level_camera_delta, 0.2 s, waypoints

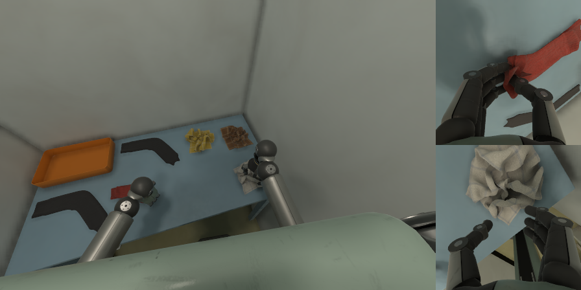R 176 720 329, -1 100 1, 90 1 -44, 57, tips 0 -38 145, 23 37 147, 0 37 147, -23 37 147. L -343 781 251, -29 94 17, -81 -33 49, 4, tips 0 9 143, 23 -8 145, 0 -12 146, -23 -6 145. Base. Head -9 54. Camera 1625, 0 81 58, 100 0 0

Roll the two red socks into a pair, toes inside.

R500500500500501500501i500500500m500500500r500500500 L485492506487485475496t500496499i500501500m500506498r500502499 B500500500
